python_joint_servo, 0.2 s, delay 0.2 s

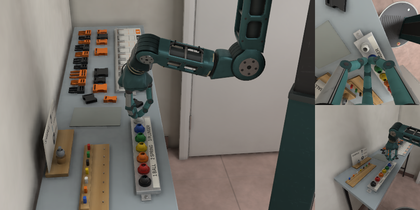R joints -29 -6 112 -32 -82 -126, 367 93 65, -1 1 -100, -89 46 1, 2, tips 0 -8 153, 8 5 153, -8 5 153. Torso joints 769. Base. Camera -186 1033 738, 39 -77 -51, -89 -46 0
arm.servo_j([-0.504, -0.113, 1.952, -0.564, -1.434, -2.195])
arm.gripper.move(0.002)
arm.move_thumb(0.000, -0.008, 0.153)
arm.move_index(0.008, 0.005, 0.153)
arm.move_middle(-0.008, 0.005, 0.153)
torso.move(0.769)
base.move(0.000, 0.000, 0.000)

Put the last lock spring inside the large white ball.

arm.servo_j([-0.414, -0.132, 1.922, -0.541, -1.344, -2.244])
arm.gripper.move(0.000)
arm.move_thumb(0.000, -0.004, 0.150)
arm.move_index(0.001, 0.001, 0.149)
arm.move_middle(-0.001, 0.001, 0.149)
